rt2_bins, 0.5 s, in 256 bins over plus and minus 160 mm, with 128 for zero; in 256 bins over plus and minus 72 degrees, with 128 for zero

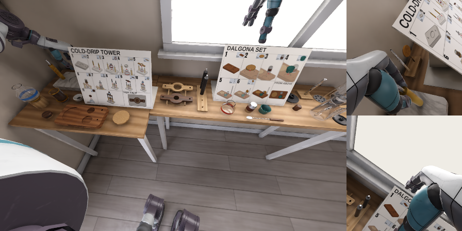R 781 -77 383, -1 1 -100, 94 34 0, 119, tips 21 -14 152, 30 130 154, 6 130 155. L 605 805 137, 1 1 -100, -82 57 0, 7, tips 20 -39 153, 24 -77 154, 9 -56 78. Base. Camera 219 26 556, 52 19 -83, 35 -94 0

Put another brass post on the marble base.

0 128 128 128 128 128 128 0 128 128 128 128 128 128 128 128 128 129 126 127 128 127 77 255 129 126 127 128 131 128 128 128 128 128 128 128
